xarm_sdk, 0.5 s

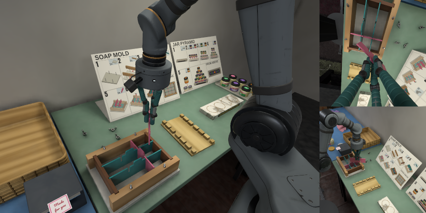R 482 -92 160, 0 0 -100, 69 72 0, 9. Base. Camera 163 255 539, 52 -64 -57, -74 -67 8
arm.set_servo_cartesian([481.6, -91.8, 160.1, -180.0, 0.2, 136.4])
arm.set_gripper_position(58)
base.move(0.0, 0.0, 0.0)

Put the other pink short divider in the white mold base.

arm.set_servo_cartesian([461.9, 24.3, 155.0, -179.9, -0.3, 169.4])
arm.set_gripper_position(0)
